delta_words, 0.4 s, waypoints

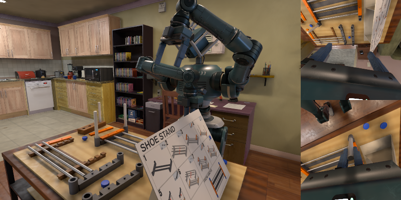R 183 259 775, 0 100 0, 69 0 -72, 16. L 60 -10 633, -32 94 -12, 52 7 -85, 110. Base. Camera 436, 0 20 98, 100 0 0

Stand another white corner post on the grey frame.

R left 1 down 1 tipaway 0 open 16 L down 1 B500500500
